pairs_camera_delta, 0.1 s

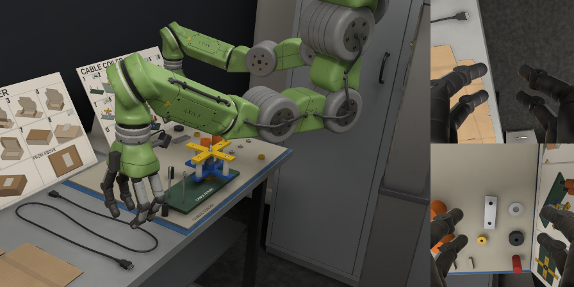R -148 -111 1735, -6 91 41, -84 -27 48, 88, tips 18 -52 147, 18 52 147, -18 52 147, -18 -53 147. L -152 127 943, -7 91 41, 76 32 -56, 35, tips 18 25 147, 18 -25 147, -18 -25 147, -18 25 147. Base. Camera 737, 7 -91 -41

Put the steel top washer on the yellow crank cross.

R: position x=-3 y=-11 z=+31 rotation rx=-0.2 ry=+3.1 rz=+1.9 thumb thumb_x=+0 thumb_y=+0 thumb_z=+0 index index_x=+0 index_y=+0 index_z=+0 middle middle_x=+0 middle_y=+0 middle_z=+0 ring ring_x=+0 ring_y=+0 ring_z=+0 | L: position x=+0 y=+0 z=+0 grip=+1 thumb thumb_x=+0 thumb_y=+0 thumb_z=+0 index index_x=+0 index_y=+0 index_z=+0 middle middle_x=+0 middle_y=+1 middle_z=+0 ring ring_x=+0 ring_y=+0 ring_z=+0 | base forward=+0 left=+0 turn_left=+0.0
